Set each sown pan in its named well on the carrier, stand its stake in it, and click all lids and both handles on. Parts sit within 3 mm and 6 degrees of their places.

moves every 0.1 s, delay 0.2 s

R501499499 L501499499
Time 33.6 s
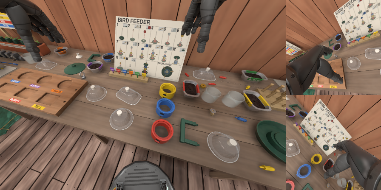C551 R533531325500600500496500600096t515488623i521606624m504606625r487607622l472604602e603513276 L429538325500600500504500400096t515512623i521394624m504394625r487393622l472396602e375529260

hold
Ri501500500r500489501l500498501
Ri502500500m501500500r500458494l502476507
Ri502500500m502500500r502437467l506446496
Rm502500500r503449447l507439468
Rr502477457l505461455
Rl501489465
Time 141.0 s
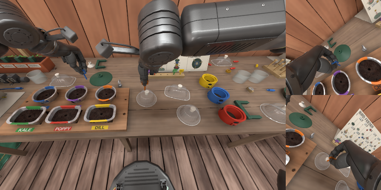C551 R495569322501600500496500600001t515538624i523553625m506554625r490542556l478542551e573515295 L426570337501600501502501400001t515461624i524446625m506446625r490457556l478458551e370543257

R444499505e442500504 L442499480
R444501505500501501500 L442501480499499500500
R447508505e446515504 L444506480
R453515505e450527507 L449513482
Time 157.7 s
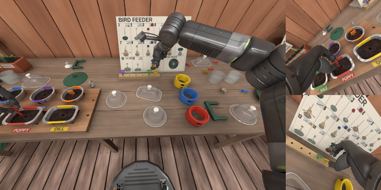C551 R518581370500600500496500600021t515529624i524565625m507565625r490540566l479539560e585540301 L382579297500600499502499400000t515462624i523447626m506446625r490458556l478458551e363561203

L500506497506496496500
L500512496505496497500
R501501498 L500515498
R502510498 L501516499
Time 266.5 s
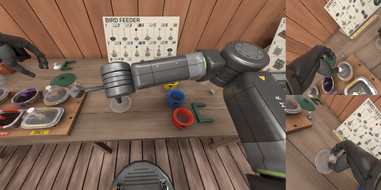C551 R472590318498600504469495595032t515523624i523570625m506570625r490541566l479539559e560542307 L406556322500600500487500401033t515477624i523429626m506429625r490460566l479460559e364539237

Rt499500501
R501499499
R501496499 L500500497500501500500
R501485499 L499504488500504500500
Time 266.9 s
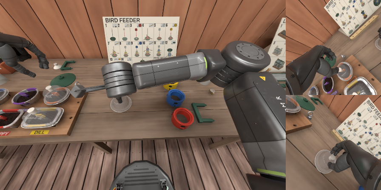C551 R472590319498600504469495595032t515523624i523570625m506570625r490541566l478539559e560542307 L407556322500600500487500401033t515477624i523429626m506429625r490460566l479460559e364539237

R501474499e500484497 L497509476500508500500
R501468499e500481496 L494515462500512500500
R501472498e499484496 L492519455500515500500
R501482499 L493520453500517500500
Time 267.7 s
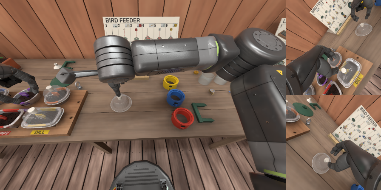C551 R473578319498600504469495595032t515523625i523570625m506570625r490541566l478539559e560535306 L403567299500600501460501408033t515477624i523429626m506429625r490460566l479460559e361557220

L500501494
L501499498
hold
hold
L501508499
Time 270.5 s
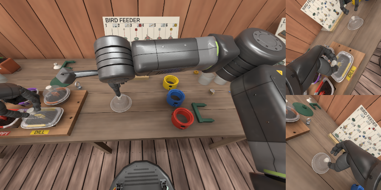C551 R473578319498600504469495595032t515523625i523570625m506570625r490541566l478539559e560535306 L401579294500600500455500411016t515470624i524439626m507439625r490460566l479460559e362566211

Lt501491497i499505498m499503498r500500499
Lt501484495i498510497m499506496r500500497l500500497
Lt501485495i498509497
Lm500506498r500500497
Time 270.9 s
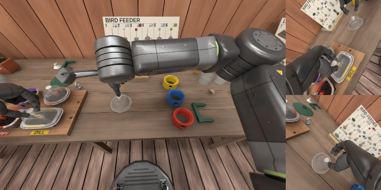C551 R473578319498600504469495595032t515523625i523570625m506570625r490541566l478539559e560535306 L401579294500600500455500411013t515469624i524441625m506441626r490460566l479460559e362566211

Lm500506498r500500497l501499498
Lt502486495i499509497l501499498
Lm500507497r500500497l500499498
Lt502485495r500500497l500500498
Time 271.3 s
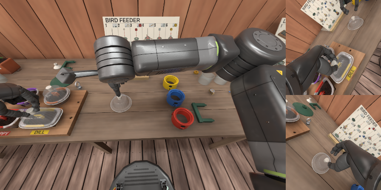C551 R473578319498600504469495595032t515523625i523570625m506570625r490541566l478539559e560535306 L401579294500600500455500411010t515468624i523442625m506442625r490460562l479460556e362566210

Ll500500498
Lr500499498l500500498
hold
hold
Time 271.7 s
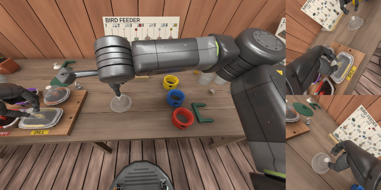C551 R473578319498600504469495595032t515523625i523570625m506570625r490541566l478539559e560535306 L401579294500600500455500411010t515468624i525443625m506442625r490460558l479459552e362566210

L501498499r499499499l500499499
L501497499
L500496499501499499500
L500497500501499498500r500498499
L499498500501499497500
L499499501500499497500
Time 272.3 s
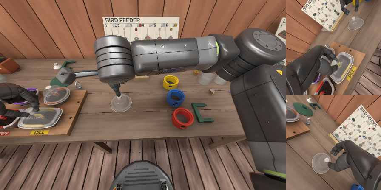C551 R473578319498600504469495595032t515523625i523570625m506570625r490541566l478539559e560535306 L401578294501600501456501410010t515468624i525443625m506442625r490459557l478458551e362566210

L500500500
L501501500
hold
hold
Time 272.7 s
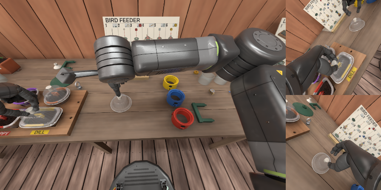C551 R473578319498600504469495595032t515523625i523570625m506570625r490541566l478539559e560535306 L401578294504600501457502410010t515468624i525443625m506442625r490457556l478458551e363567210

hold
hold
Lt501488497i498507498m499505498
Lt500496499i499502499m500502499
Lt500501500i500499500m500499500
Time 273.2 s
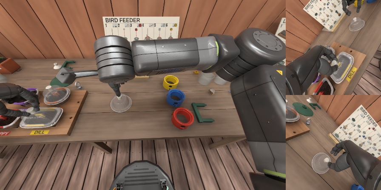C551 R473578319498600504469495595032t515523625i523570625m506570625r490541566l478539559e560535306 L401579295504600501457502410010t515468624i525443625m506442625r490457556l478458551e363567209

Lt500501500i500499500
Lt500502500i500498500m500498500
Lm500498500
hold
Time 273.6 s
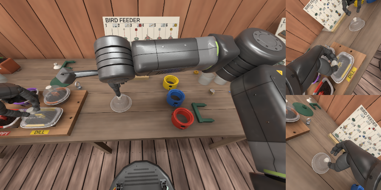C551 R473578319498600504469495595032t515523625i523570625m506570625r490541566l478539559e560535306 L401579295504600501457502410014t515469624i525441626m506441625r490457556l478458551e363567209

Li500499500
Lt500501500i500498500m500498500
L501498499t500505500i500491500m500492500r500502503l501502502
L501497499r500503504l501502503
L501496499r500502506l500502506
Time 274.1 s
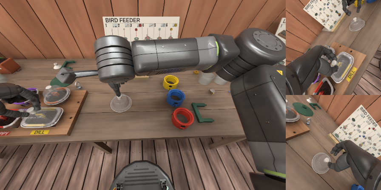C551 R473578319498600504469495595032t515523625i523570625m506570625r490541566l478539559e560535306 L401579295504600501457502410017t515471624i524439626m506438625r490457556l478458551e363567210

L501496499i499498500
Ll500501503
L501498499r500500502l501500502
Lr500500502
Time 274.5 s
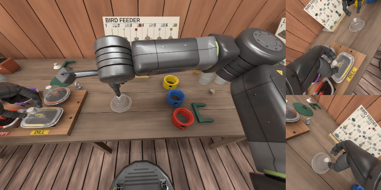C551 R473578319498600504469495595032t515523625i523570625m506570625r490541566l478539559e560535306 L401578295504600501457502410029t515475624i524431626m506431625r490460562l478461557e363566210

Lt500500501r500500502l501500502
Lr500500502
L501492499l500500501
L501480499r500500501
L501471499t500501500i500499500m500499500
L501470499
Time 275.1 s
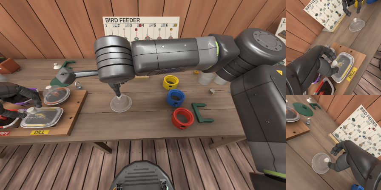C551 R473578319498600504469495595032t515523625i523570625m506570625r490541566l478539559e560535306 L401577294504600501457502410030t515476625i523431626m506431625r490460565l479461559e362566210

L501476499
L501487499
hold
hold
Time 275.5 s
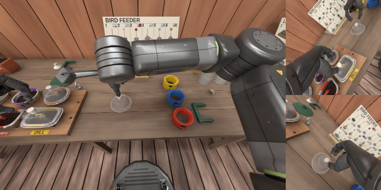C551 R473578319498600504469495595032t515523625i523570625m506570625r490541566l478539559e560535306 L401567294504600501457502410032t515476625i524430626m506430625r490460566l479461560e361562214

B500500501
B502501510
B506503527
B510505545
B512506556
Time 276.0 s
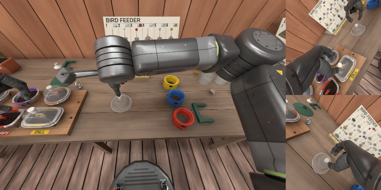C551 R472578319498600504469495595032t515523625i523570625m506570625r490541566l478539559e558535307 L401566294504600501457502410032t515476625i524430626m506430625r490460566l479461560e361561213

B513507562
B512506560
B511505551
B507504535
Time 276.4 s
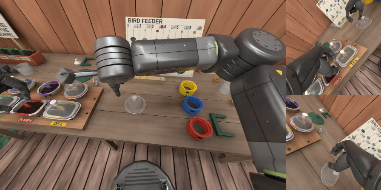C551 R472578319498600504469495595032t515523625i523570625m506570625r490541566l478539559e558535307 L401566294504600501457502410032t515476625i524430626m506430625r490460566l479461560e361561212

B503502517
hold
hold
L502498499
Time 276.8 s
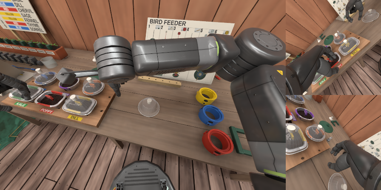C551 R473578318498600504469495595032t515523625i523570625m506570625r490541566l478539559e561535305 L401566294504600501457502410032t515476625i524430626m506430625r490460566l479461560e362561214

hold
hold
hold
hold
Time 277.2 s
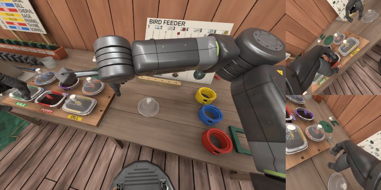C551 R473578319498600504469495595032t515523625i523570625m506570625r490541566l478539559e560535306 L401566294504600501457502410032t515476625i524430626m506430625r490460566l479461560e361561215

R515499501500501500500 L515500501500499500500
R531499505500502500500 L530502504500498500500
R548499508500504500500 L547504508500498501500
R556499509499504500500 L556504510500497501500
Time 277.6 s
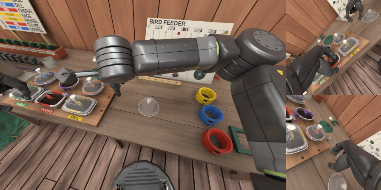C551 R474578319498600504470495595032t515523625i523570625m506570625r490541566l478539559e562535306 L402566295504600501457502410032t515476625i524430626m506430625r490460566l479461560e362561215

R561499510499505500500e554503485 L560505510500497501500
R562499511499505500500 L561506510500496500500
R562499510500505500500 L561506510500496500500e508463544
R562499510500505500500 L561506510500496500500e514459549
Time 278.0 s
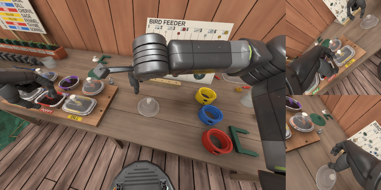C551 R494578322498600504475496597032t515523625i523570625m506570625r490541566l478539559e580537302 L421568298502600500461501408032t515476625i524430626m506430625r490460566l479461560e361552225

R562499510499505499500 L561506510501496501500e521456553
R562499510499505499500 L562506510501496500500
R561499510499505500500 L561506509500496500500
R562499510500505500500 L561506510500496500500
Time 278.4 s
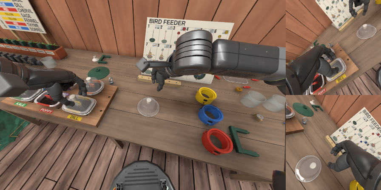C551 R517578327498600503481496598032t515523625i523570625m506570625r490541566l478539559e602541292 L445571302501600500466501406032t515476625i524430626m506430625r490460566l479461560e366536244

R562499510500505500500 L561506510500497500500e551466554
R562499510500505499500 L561506510500497500500e557470550
R562499511500505499500 L561506510501496500500e562473545
R561499510499505500500 L560506510501496500500
